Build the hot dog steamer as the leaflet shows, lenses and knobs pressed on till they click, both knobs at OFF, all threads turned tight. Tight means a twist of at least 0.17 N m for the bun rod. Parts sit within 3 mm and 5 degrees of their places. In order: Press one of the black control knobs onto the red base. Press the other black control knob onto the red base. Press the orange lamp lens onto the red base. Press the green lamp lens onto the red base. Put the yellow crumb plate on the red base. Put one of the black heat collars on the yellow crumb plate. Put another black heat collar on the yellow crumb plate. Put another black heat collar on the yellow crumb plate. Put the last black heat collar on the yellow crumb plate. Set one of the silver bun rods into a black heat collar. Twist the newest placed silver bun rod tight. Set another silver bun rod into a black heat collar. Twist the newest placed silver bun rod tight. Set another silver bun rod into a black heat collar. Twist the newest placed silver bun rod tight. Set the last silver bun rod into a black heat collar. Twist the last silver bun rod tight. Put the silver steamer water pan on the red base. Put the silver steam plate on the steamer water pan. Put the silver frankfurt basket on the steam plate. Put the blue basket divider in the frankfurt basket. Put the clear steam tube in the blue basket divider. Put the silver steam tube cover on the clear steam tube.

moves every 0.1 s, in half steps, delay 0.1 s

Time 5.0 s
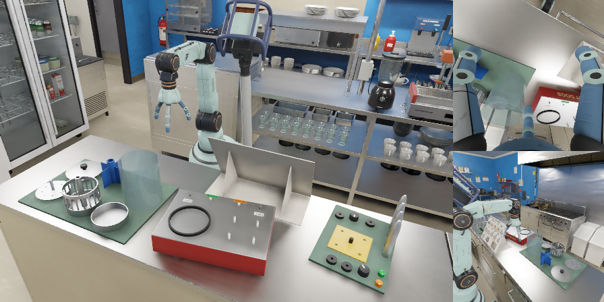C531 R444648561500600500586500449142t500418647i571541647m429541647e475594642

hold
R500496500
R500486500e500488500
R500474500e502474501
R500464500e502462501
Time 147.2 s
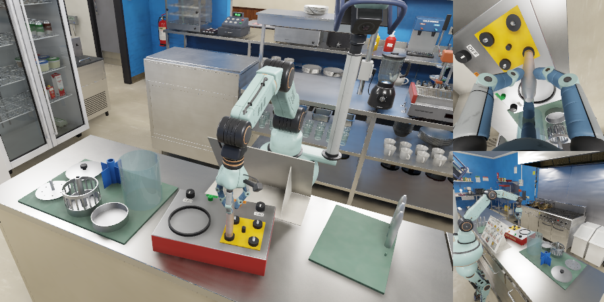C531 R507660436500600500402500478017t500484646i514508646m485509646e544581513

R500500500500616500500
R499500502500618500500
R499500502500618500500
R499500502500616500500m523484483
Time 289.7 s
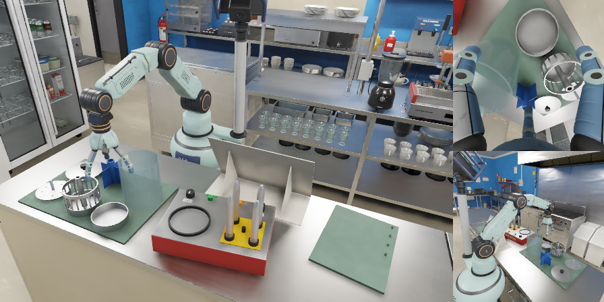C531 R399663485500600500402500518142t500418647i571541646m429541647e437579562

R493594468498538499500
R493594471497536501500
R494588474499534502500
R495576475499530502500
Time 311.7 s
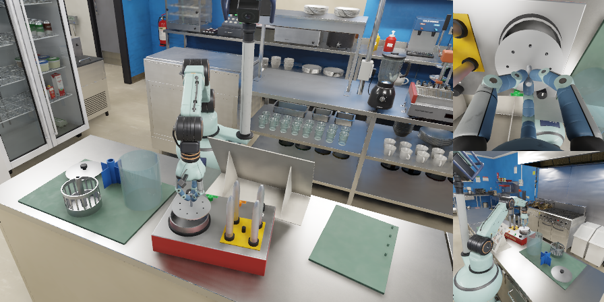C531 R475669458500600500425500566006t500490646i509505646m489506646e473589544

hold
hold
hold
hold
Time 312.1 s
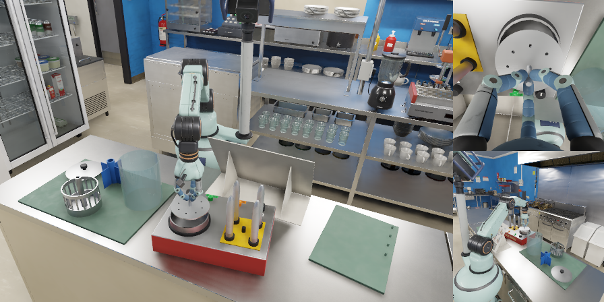C531 R474669459500600500425500566006t500490646i509505646m489506646e472589544

hold
hold
hold
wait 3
R498504489
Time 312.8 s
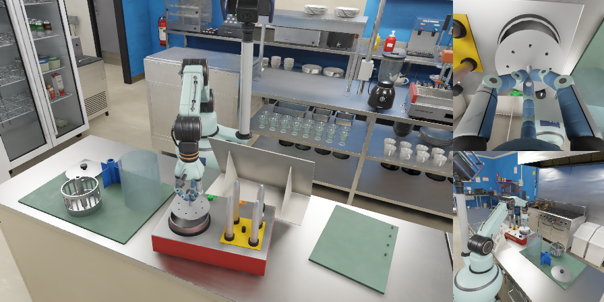C531 R474669459500600500425500566006t500490646i509505646m489506646e472589544

R495510479499500497500
R495518482
R497520491
R498518496
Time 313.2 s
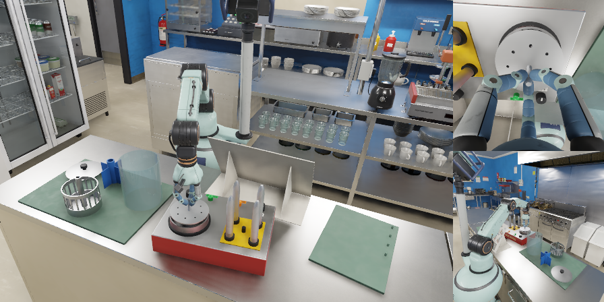C531 R473672455501600500425501566006t500490646i509505646m489506646e472593541

R498516499
R500508500
hold
hold
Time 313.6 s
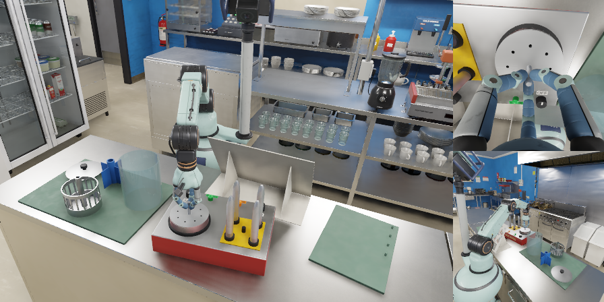C531 R473675455501600500425501566006t500490646i509505646m489506646e472594540

R500500500t499511495i485493491m516490490
Rt500504498i495497497m506496497
Rt500499500i501500500m499501500
Rt500497500i503502500m497502500
R500500500t500495500i504502500m496502500
Rt500483500i514508500m486508500
Rt500485500i512507500m489506500
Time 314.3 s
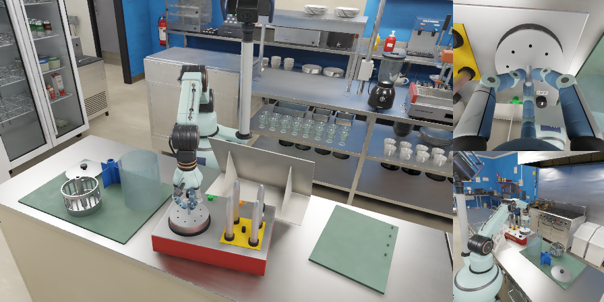C531 R473675455501600500425501566013t500486647i512507646m486508646e472594541

Rt500491500
hold
hold
hold
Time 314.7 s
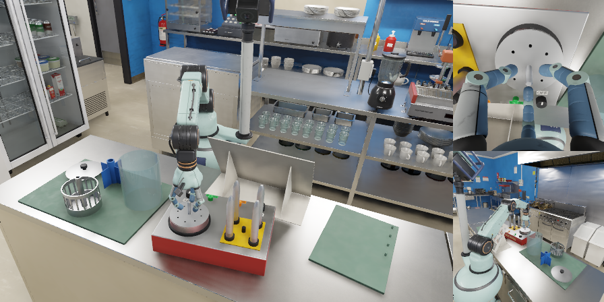C531 R473675455501600500425501566040t500472647i524514646m476514647e472594541

hold
R500496500
R500482500
R500468500
R496464502
R489466505
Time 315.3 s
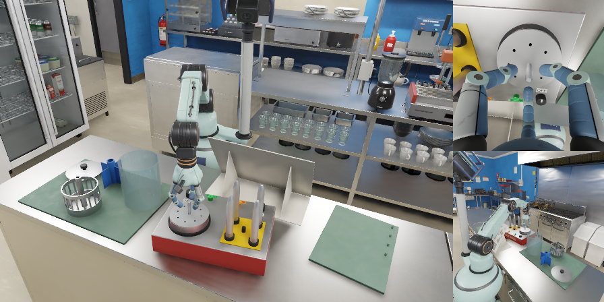C531 R473671455501600500425501566040t500472647i524514646m476514647e472593541

R469478510
R445488513500502500500
R420494521500504500500
R404498527500504500500
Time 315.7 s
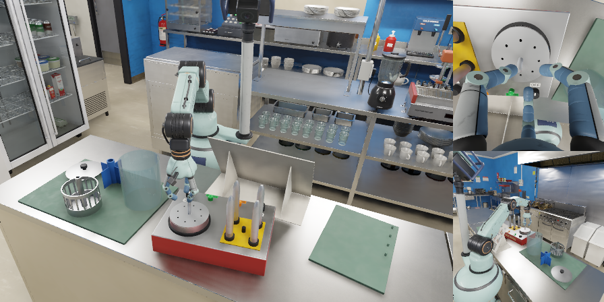C531 R467666457501600500425501567040t500472647i524514646m476514647e469591543

R396498531500504500500
R399498530502504501500
R400498529502506501500
R398500529
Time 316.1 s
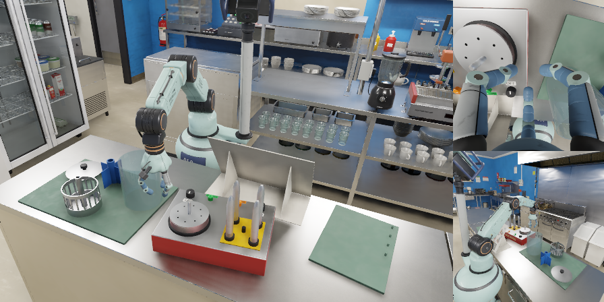C531 R445665463501600500427501569040t500472647i524514646m476514647e459587548

R398500529499504502500
R398500529499504502500
R398500532501504503500
R400502533502504501500
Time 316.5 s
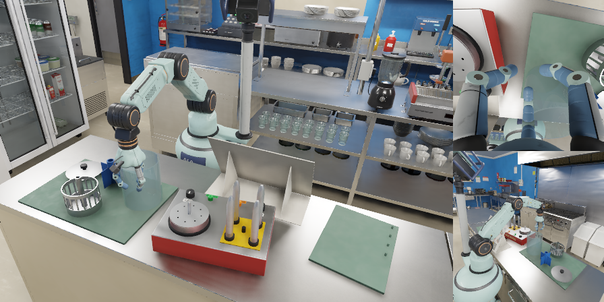C531 R423665469501600499430501571040t500472647i524514646m476514647e449586551

R400504536502506501500
R402506537
R404508541499504502500
R402508544499506502500
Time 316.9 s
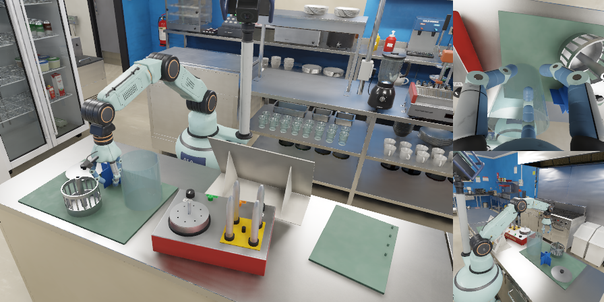C531 R401666477501600500432500574040t500472647i524514646m476514647e440588553

R403510545500506500500
R405512547502506501500
R410510543
R418508538499504502500
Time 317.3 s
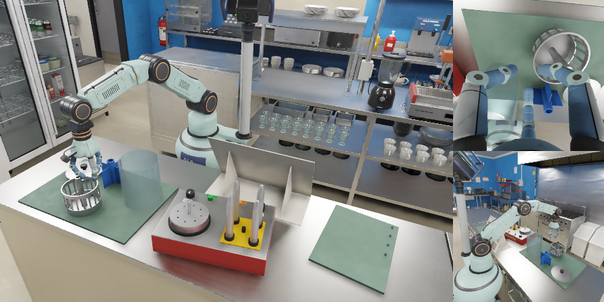C531 R380668487500600500436500576040t500472647i524514646m476514647e430591557

R438508530500504500500
R459504521
R482502509
R496500502
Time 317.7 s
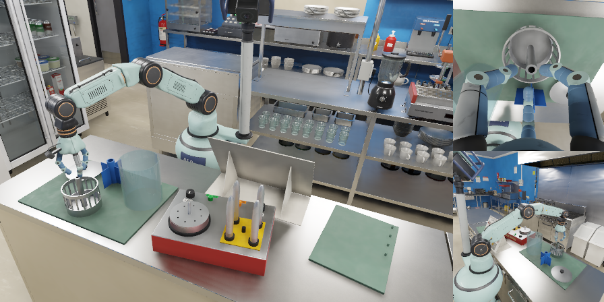C531 R366670494501600500437500578040t500472647i524514646m476514647e422595559

hold
hold
R501510498
R501522498
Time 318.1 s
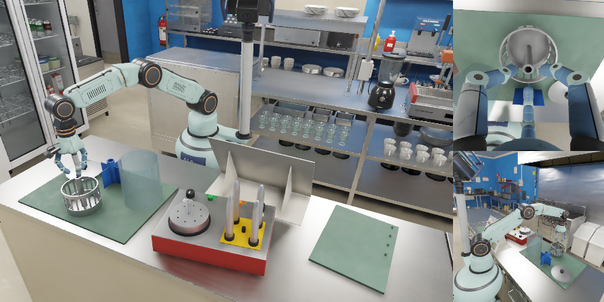C531 R365670494500600500437500578040t500472647i524514646m476514647e422596559

R501534498
R500538500
R500534500
R500524500
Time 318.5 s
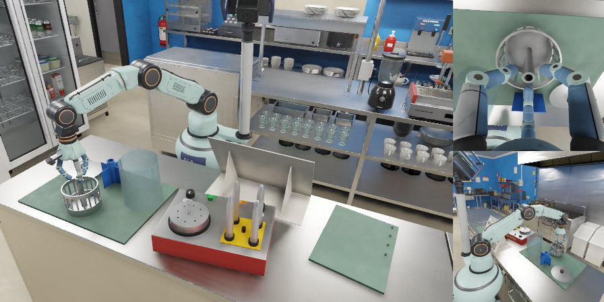C531 R365677494500600500437500578040t500472647i524514646m476514647e422597558

R500512500499502502500
R498504499
R500500500500500500500
hold
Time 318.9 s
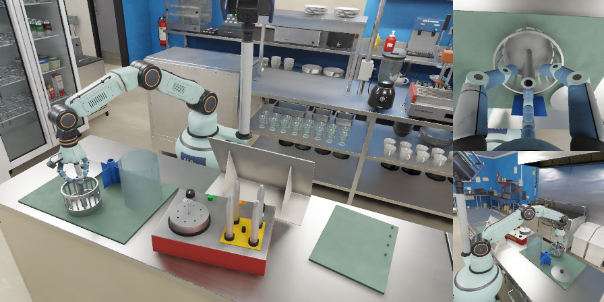C531 R365680494500600500438500578040t500472647i524514646m476514647e421597558

Rt500506500i496498500m504498500
hold
Rt500506500i496498500m504498500
Rt500506500i496498500m504498500
Rt500505500i496498500m504498500
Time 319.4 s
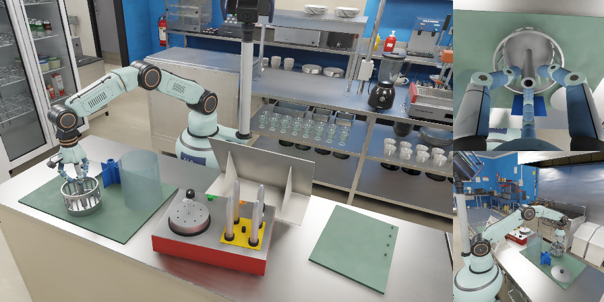C531 R365680494500600500438500578031t500478647i521512646m479512647e421598558

Rt500506500i496498500m504498500
Rt500506500i496498500m504497500
Rt500500499i496498500m504497500
Rt500499499i496498500m505497500
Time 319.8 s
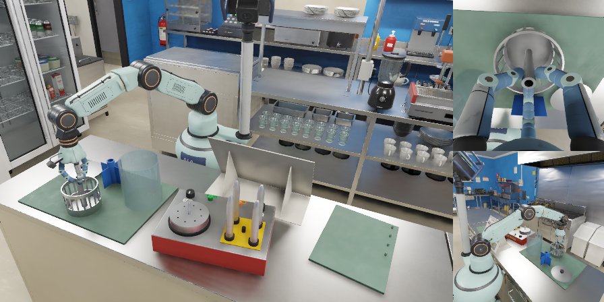C531 R365679494500600500438500578020t500484647i516510646m483510647e421598558

Rt500506498i496498498m505497498
Rt500515494i487492492m514492492
Rt500522489i478487485m523487484
R500498500t500523487i475485483m525485482
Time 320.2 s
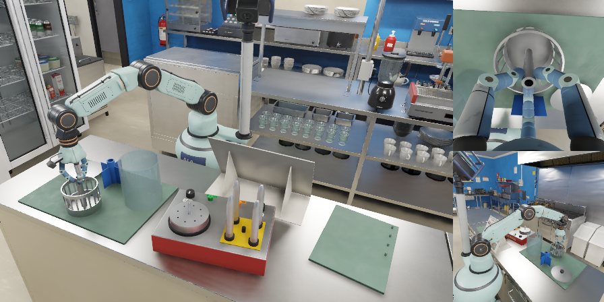C531 R365679494500600500438500578016t500485647i514509646m485508647e421598558

R500482500
R503462499i476484483
R512436493t500521488i476484482m524486483
R524416490500498500500
